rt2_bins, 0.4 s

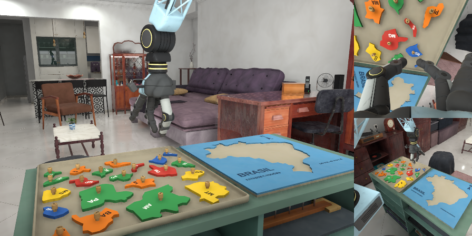R 797 5 127, 5 -1 -100, 99 -13 5, 23, tips 0 -28 175, 30 125 157, 0 18 178, -30 125 157. Base. Camera 102 550 326, 73 -66 -19, -67 -74 -1

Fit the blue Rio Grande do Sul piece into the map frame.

0 130 125 127 128 127 124 227 128 129 128 128 127 129 128 125 126 128 127 129 128 128 128
